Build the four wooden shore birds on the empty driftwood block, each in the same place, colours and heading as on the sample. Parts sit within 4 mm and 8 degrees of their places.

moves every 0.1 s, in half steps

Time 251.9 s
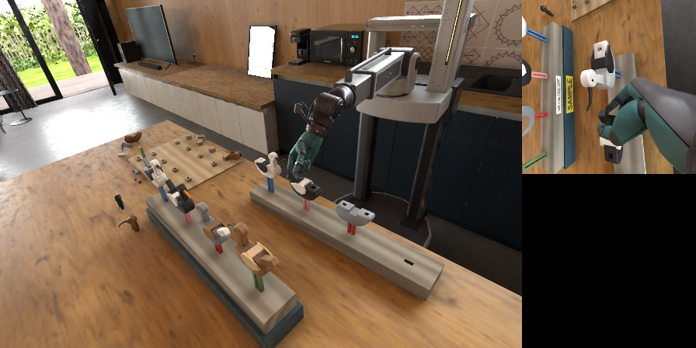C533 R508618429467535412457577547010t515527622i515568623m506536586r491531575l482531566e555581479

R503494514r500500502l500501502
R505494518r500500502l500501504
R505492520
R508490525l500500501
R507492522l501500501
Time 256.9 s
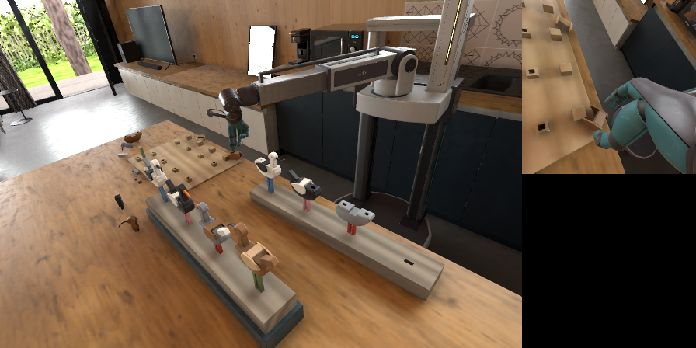C533 R454638523488597478515523596053t515514622i523583623m506581623r491531579l482533570e482583516

Rt500506500i500501500r500499496l501499496
Ri500499500r500499496
Rr500499496l501499496
R498510498500500498500r500499496l501499496
R498528498t500494500i500501500m500503500r500501503l500501505
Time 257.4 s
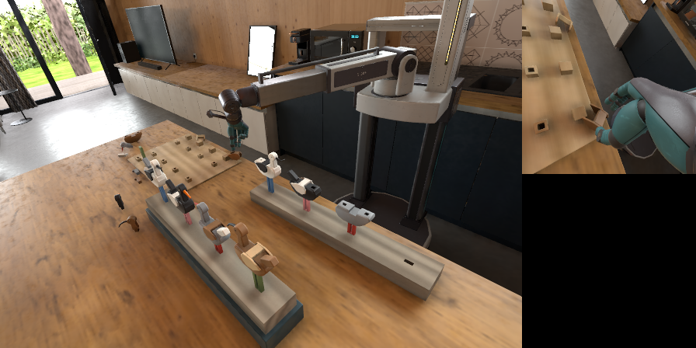C533 R454640523489597478515523596046t515520622i523583623m506578623r492530573l483531564e482584516

R498536500500500498500t500494500i500499500
R500528500
R500522500i500499500
R500522498i500499500
R500516498
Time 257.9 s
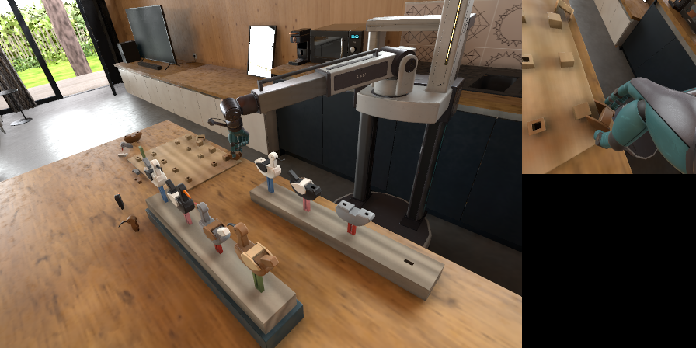C533 R454648523490597478516523596052t515514622i523582623m506581623r491531578l482532570e481591516

hold
Rt500504500i500502500m500498500r500500499l501500500
Rt500507499i500501500m500497500r500499496l501499497
Ri500501500l501499496
Rt500499500m500498500r500500501l500501502
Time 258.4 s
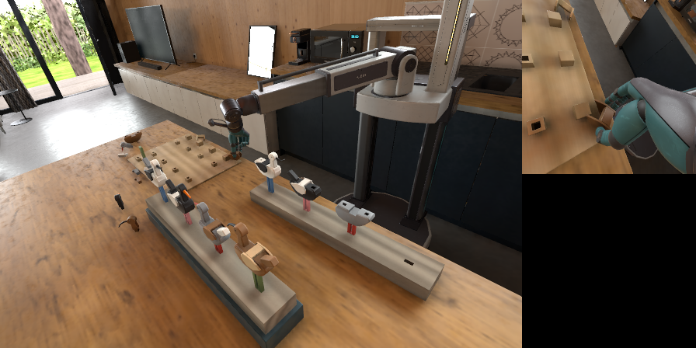C533 R454648523490597478516523596046t515520621i523583623m506578623r492531576l483531567e481591515

Rt500499501i500499500m500495500r500501502
hold
Rt500502500m500495500
Rm500495500
Rt500502500m500495500
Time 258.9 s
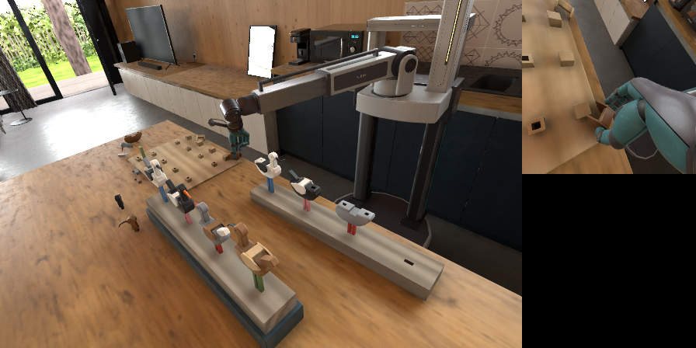C533 R454648523490597478516523596043t515519622i523582623m506572623r492532579l482532570e481591515

Rt500503500m500495500
Rt500499500m500501500
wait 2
Rt500504499i500503500m500496499
Rt500509499i500501500m500494499r500499497l500499498
Rt500501500i500503500m500498500r500499499l500500501
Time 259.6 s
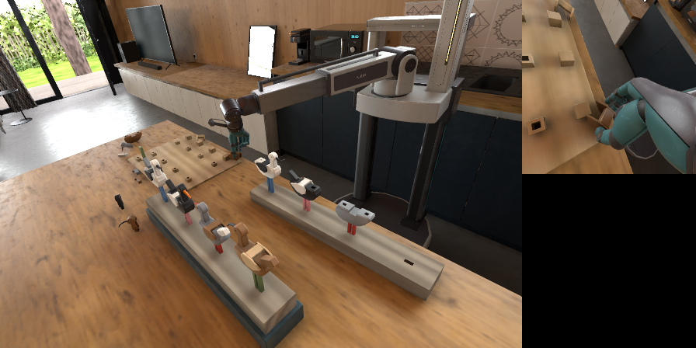C533 R454648523490597478516523596042t515520622i523584623m506571623r492532578l482532570e481591515

Rt500493500i500497500m500512500l500500501
Rt500492500m500514499
Rm500511499
Rt500498500m500502500
Rt500501500m500498500
hold
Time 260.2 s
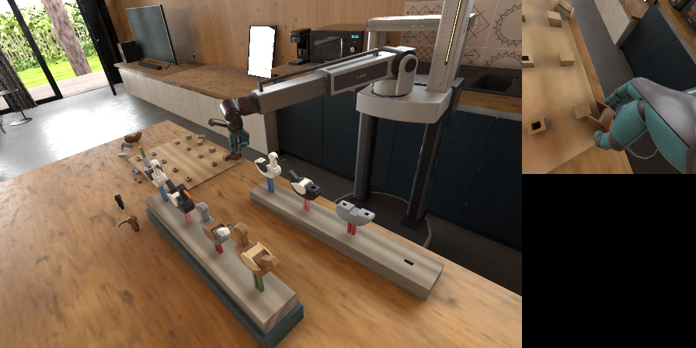C533 R454648523490597478516523596053t515514622i523581623m506582623r492531578l482532570e481591515

hold
Rt500501500i500504499m500499500
Rt500504500i500500499m500495500
Ri500498500
Ri500494500m500495500
Rt500502500i500494500m500496500
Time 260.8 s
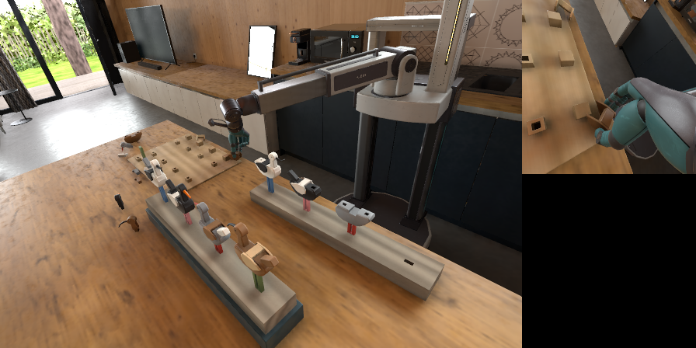C533 R454648523490597478516523596045t515517622i523578623m506576623r492531578l482532570e481591515

Ri500495500m500496500
Ri500495500m500496500
Rt500502500i500496500m500496500
Rt500504500i500495500m500496500
Rt500505500i500496500m500496500
Rt500501500i501500500m501500500
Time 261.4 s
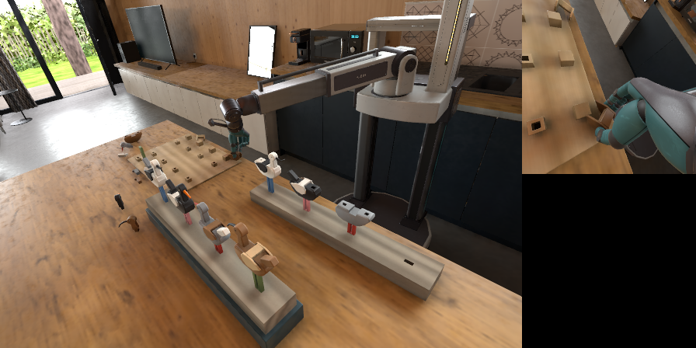C533 R454648523490597478516523596037t515519622i524571623m506570623r492531578l482532570e481591515

Rt500505499i500499500m500498500r500500499l501500499
Rt500510497i499496499m500496498r500499496l501500497
Rt501513497i499494499m499494498l502499496
Rm500493498r500499496l502499496
Ri500493499r500499496l502499496
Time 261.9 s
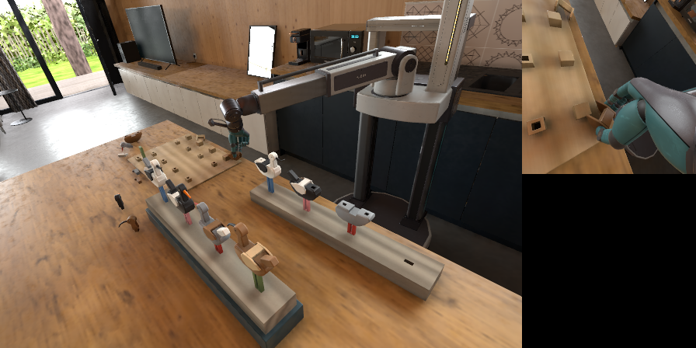C533 R454648523490597478516523596035t515521622i523571623m506571623r492530575l483531567e481591515

R498490500t501511498r500499496l501499496
R498478500i499494499r500499496l501499496
R500468500t501511498r500499496l501499496
R500464500t501510498i499495499m499494498r500499496
R500476498r500499496l500500498
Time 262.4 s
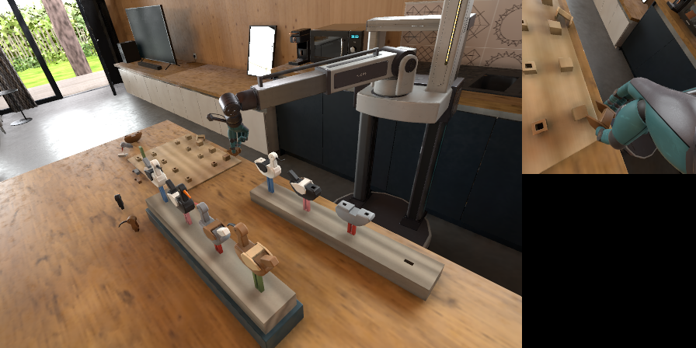C533 R454643523490597478516523596035t515520622i523571623m507570623r492529570l484530560e481586516

R500492498r500499496l500501499
Rm500495499r500500496l500501499
Rl500501499
R502498496
R511490483502492498500r500500497l500501499
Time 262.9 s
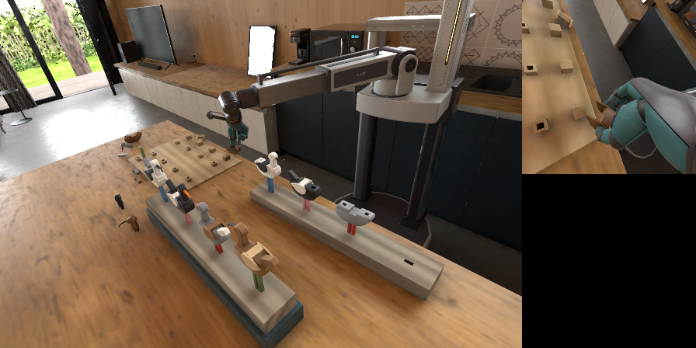C533 R454641523490597478516523596035t515520622i523571623m506570623r492528566l483531557e482585515

R520480467502482498500
R531470452504474498500
R540466441504468498500
R542464435504464500500
R543460433506462500500
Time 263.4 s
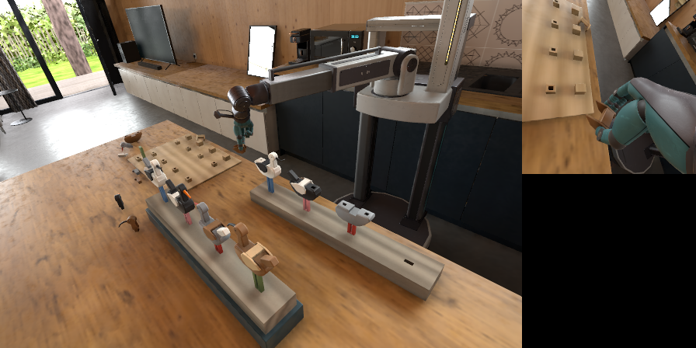C533 R463632509496598480490519598035t515520622i523571623m506570623r492528564l483531556e493578504

R545460433506462498500
R545462433504464498500
R543462431504464500500
R543462433504464500500
R545460433504462500500
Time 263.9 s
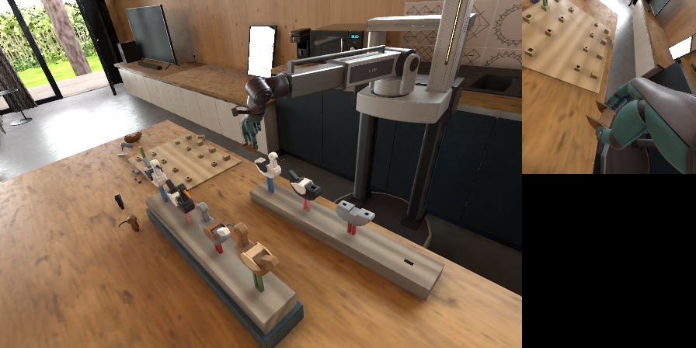C533 R476622491502599485457514589035t515520622i523571623m506570623r492528564l483531556e510570490

R545460433504462502500
R543462433504464502500
R542462435504464502500
R544462435504464502500
R544462435504464502500
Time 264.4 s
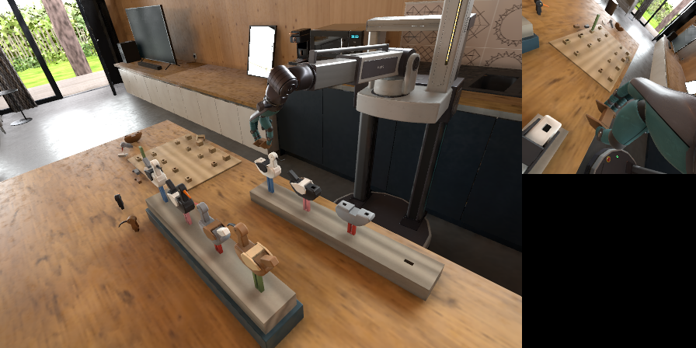C533 R488611473505600491428509569035t515520622i523571623m506570623r492528564l483531556e526562478

R545462433504462502500
R545462433504462502500
R545460433502464502500
R545462433502464504500
R542472435502464504500
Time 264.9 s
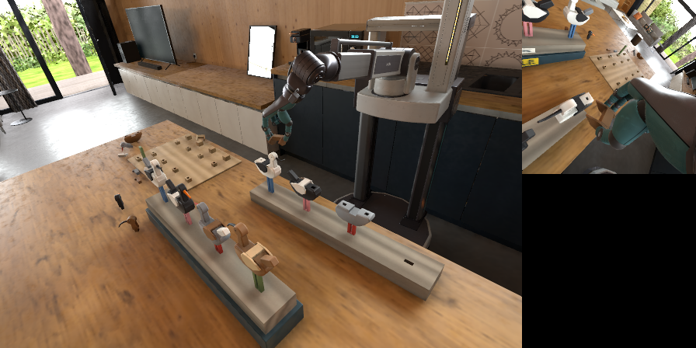C533 R500601456504600496410505543035t515520622i523571623m506570623r492528564l483531556e542553467

R544480435502462504500
R544494435502462504500
R544504435502464504500
R542512435502464504500
R542516435500464504500
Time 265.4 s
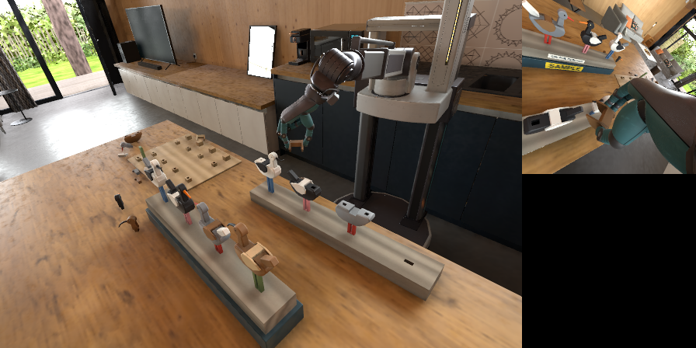C533 R513598436500600500400500505035t515520622i523571623m506570623r492528564l483531556e555553459

R544516435500464504500
R544516435500462504500
R544518435500462504500
R544518437498464504500
R542518435498464504500
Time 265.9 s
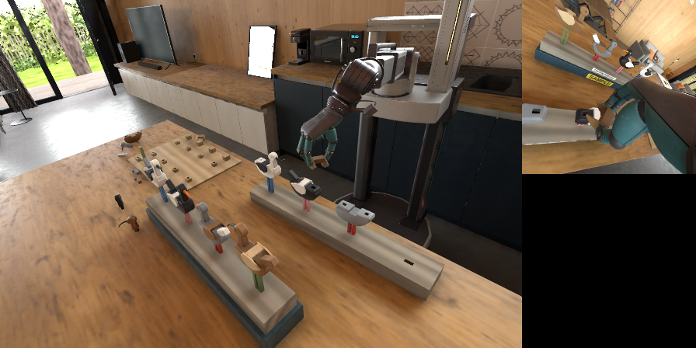C533 R526603418495600500405495470035t515520622i523571623m506570623r492528564l483531556e565558452

R542516435498462504500
R542516437498462506500
R544518437496464504500
R542518439496464504500
R540516441496466504500
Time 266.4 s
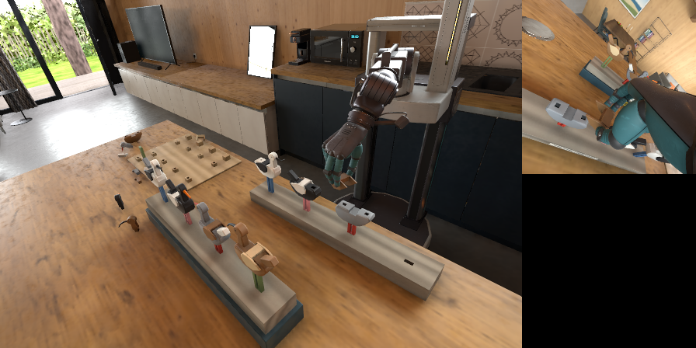C533 R539608399491600496422490439035t515520622i523571623m506570623r492528564l483531556e573563444

R533516448496470502500
R525520460498476502500
R514528477498486502500
R503532492498494500500
R498520500
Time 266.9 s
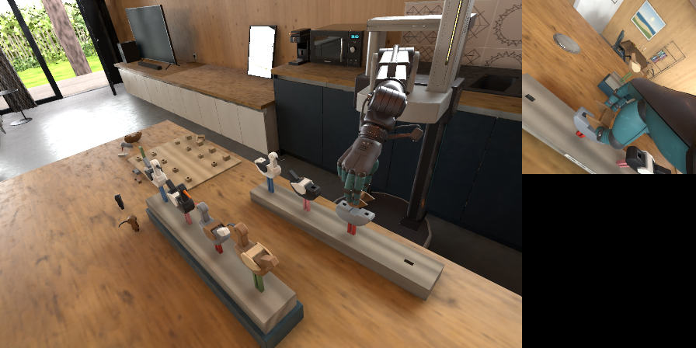C533 R545613390489599493434488426035t515520622i523571623m506570623r492528564l483531556e575570440

R496508502
Ri500496500m500494498r499501498
hold
hold
hold
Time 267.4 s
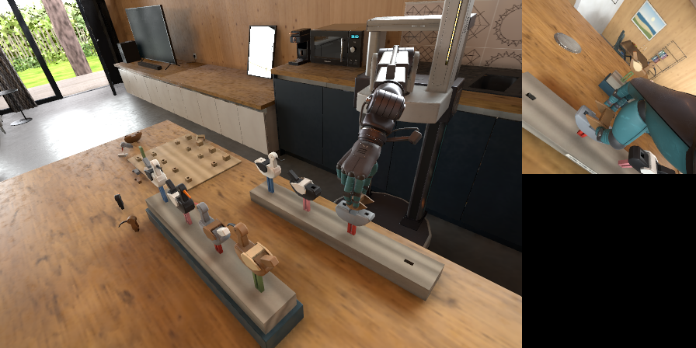C533 R545615390490599493434488426035t515520622i524571623m506570623r492529563l483531556e575571440

R496498502
R496498504
hold
hold
hold
R498504498500500498500
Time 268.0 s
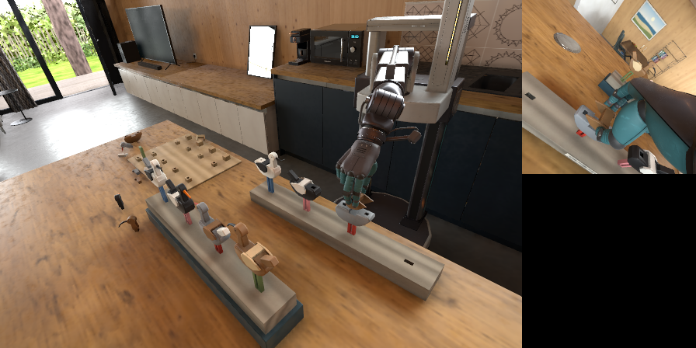C533 R545615390490599493434488426035t515520622i524571623m506570623r492529563l483531556e575570440

R498506498500500494500
R498508500
R498508500
R498508500498498500500
R498506500
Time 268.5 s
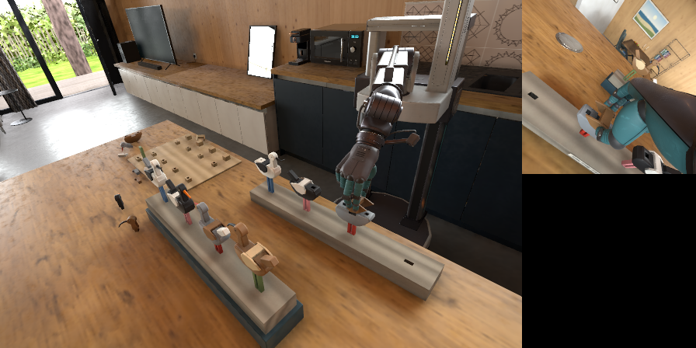C533 R545618390492599492435489425035t515520622i524571623m506570623r492529563l483531556e574572440

R496506502500500500500
R496504500
R496502498
R496502498
R496504500502500498500
